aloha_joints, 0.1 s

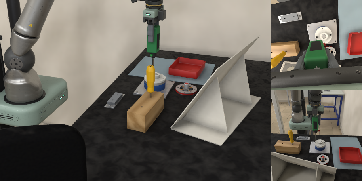R joints -21 21 9 84 -3 75 34, 506 246 969, -1 1 -100, 8 100 1, 42. Torso joints 358. Camera 929 -1154 1441, -30 85 -44, 94 33 0
[-0.369, 0.367, 0.152, 1.470, -0.046, 1.313, 0.599, 0.38, 0.358]

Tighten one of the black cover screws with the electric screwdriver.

[-0.370, 0.370, 0.153, 1.477, -0.046, 1.301, 0.600, 0.29, 0.358]
